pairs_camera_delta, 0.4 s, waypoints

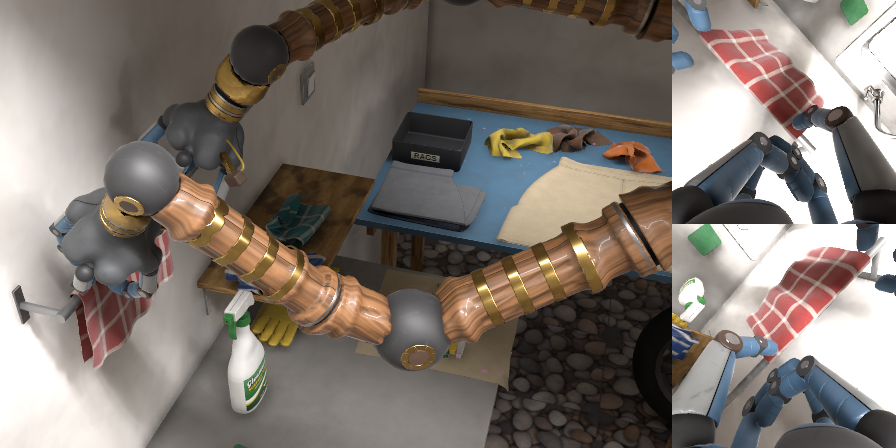R -268 -42 1288, -57 68 45, -80 -60 -11, 38, tips 0 -26 174, -26 0 109, 0 32 179, 16 0 141. L -328 64 1149, -41 41 82, 80 59 10, 42, tips 0 30 174, -27 0 110, 0 -32 179, 14 0 140. Base. Camera 2206, -1 -81 -59

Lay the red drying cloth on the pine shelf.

R: position x=-13 y=+6 z=+12 rotation rx=-2.8 ry=+3.2 rz=-4.9 grip=+1 thumb thumb_x=+0 thumb_y=+0 thumb_z=+0 index index_x=+1 index_y=+0 index_z=+4 middle middle_x=+0 middle_y=+1 middle_z=+0 ring ring_x=+4 ring_y=+0 ring_z=-5 | L: position x=-13 y=+6 z=+9 rotation rx=-2.1 ry=+3.6 rz=-4.7 grip=+1 thumb thumb_x=+0 thumb_y=-1 thumb_z=-1 index index_x=+0 index_y=+0 index_z=+4 middle middle_x=+0 middle_y=+0 middle_z=+0 ring ring_x=+3 ring_y=+0 ring_z=-6
